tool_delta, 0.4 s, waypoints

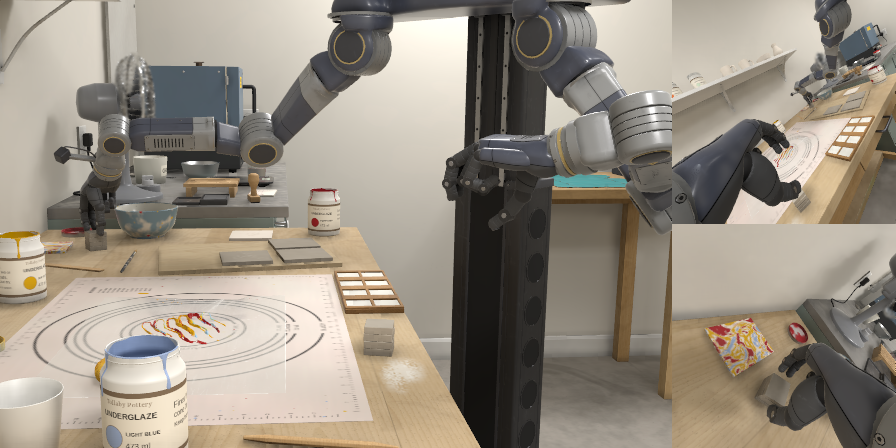R -531 297 1652, 0 100 0, -57 0 82, 50, tips 15 14 124, 24 79 125, 6 80 125, -10 40 66, -21 39 60. L 185 145 984, -39 83 40, 72 55 -42, 50, tips 15 -14 125, 24 -79 125, 6 -79 125, -10 -40 66, -21 -39 59. Base. Camera 1206, 0 17 99, 100 0 0

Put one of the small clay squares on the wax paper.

R500500506500500500484t500509499i500493499m500493499r500500500l499500500 L500500500500500500499t500499500i500501500m500500500r500500501l499500500 B500500500
